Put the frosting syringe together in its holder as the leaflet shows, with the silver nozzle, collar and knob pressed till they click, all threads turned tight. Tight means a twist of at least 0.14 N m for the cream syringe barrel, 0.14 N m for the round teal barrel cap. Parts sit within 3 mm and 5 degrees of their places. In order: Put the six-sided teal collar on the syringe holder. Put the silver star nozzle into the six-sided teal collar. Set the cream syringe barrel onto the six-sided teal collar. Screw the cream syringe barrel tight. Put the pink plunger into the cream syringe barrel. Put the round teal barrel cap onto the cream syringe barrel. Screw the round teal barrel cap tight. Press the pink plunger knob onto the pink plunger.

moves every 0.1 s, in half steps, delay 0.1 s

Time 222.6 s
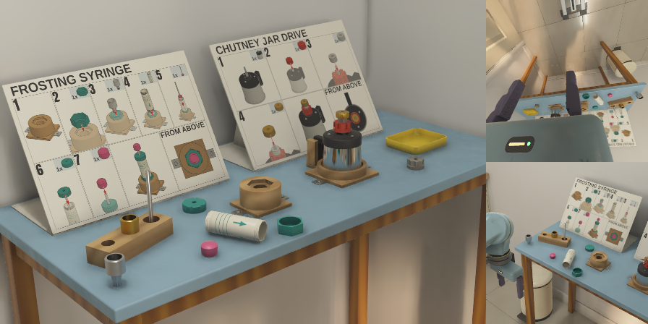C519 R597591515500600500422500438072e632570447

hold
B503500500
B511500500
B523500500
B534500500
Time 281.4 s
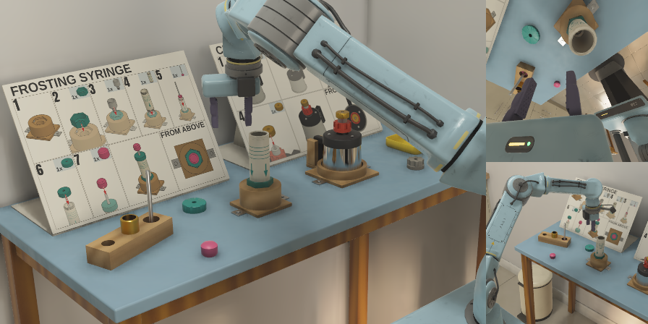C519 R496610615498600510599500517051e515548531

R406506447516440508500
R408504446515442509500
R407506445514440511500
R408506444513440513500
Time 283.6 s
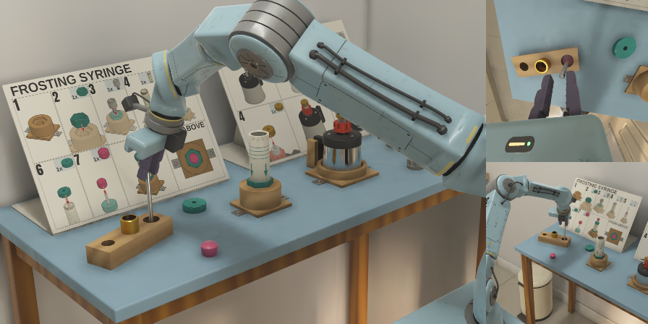C519 R455625595470594517551500586022e509550520

hold
hold
R500500500
R500502500500500500478
hold
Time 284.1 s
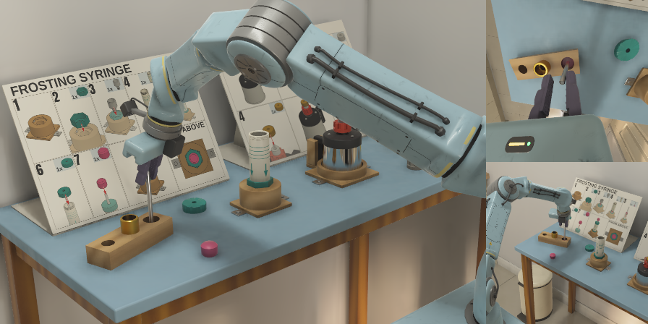C519 R454627595470594517551500586022e509551520

R500500500
hold
hold
hold
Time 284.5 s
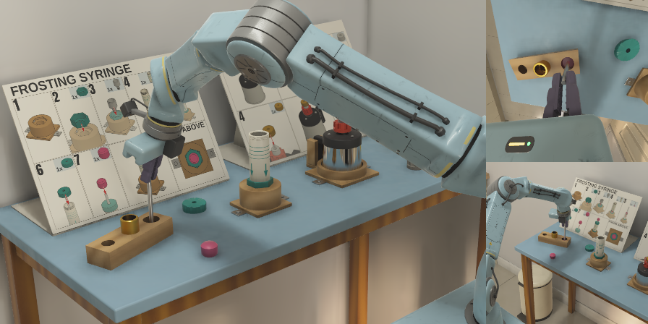C519 R454627595470594517551500586007e508551520

hold
hold
R500486500
R500470500
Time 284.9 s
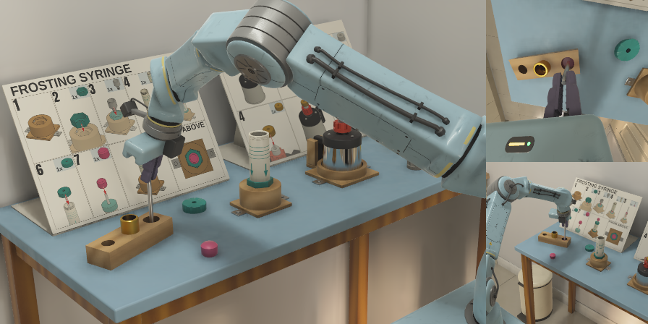C519 R454627595470594517551500586006e508551520

R502456501
R502448501
R509434505
R517422510500498500500
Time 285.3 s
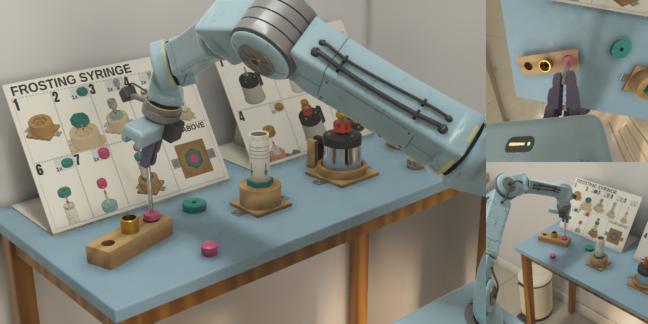C519 R454619595470594517551500586006e510547519

R536418522500494500500
R553418532500492500500
R565428540500492500500e540464520
R573436545500492500500
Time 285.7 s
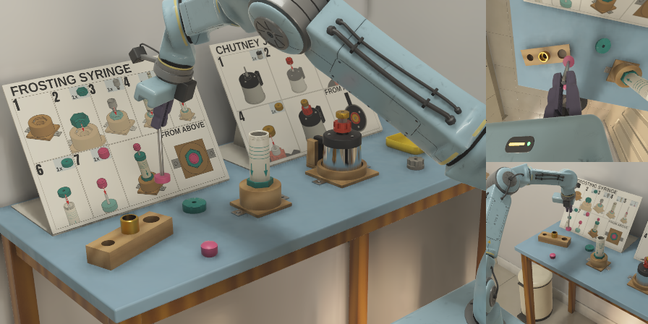C519 R462601600470594516548500588006e517538521

R579448548500494500500
R584456551500494500500
R587466553500492500500
R587474553500492500500
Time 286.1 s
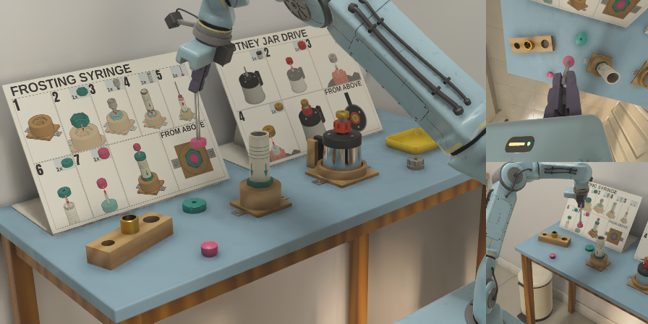C519 R479589610469594515543500590006e527531528

R590482555501492498500
R587490553500492500500
R568508542500494500500
R550518530500496500500
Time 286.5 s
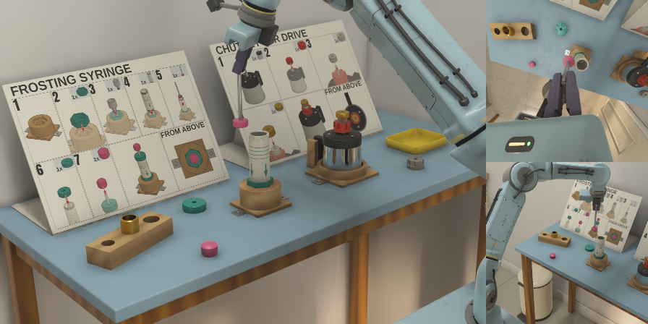C519 R498585622468594513537500593006e537528537

R522514514
hold
R502500501
hold
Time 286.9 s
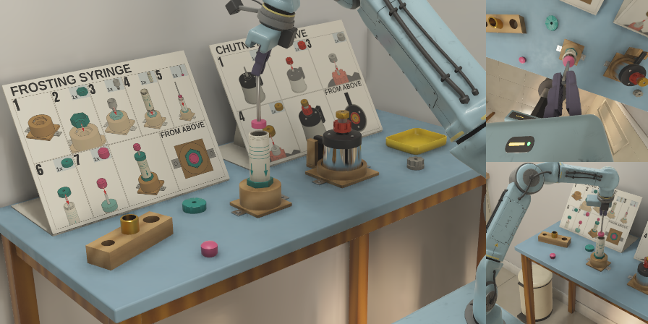C519 R505587626468594512535500594006e540529541

hold
hold
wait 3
R497506501
R495512501499500497500
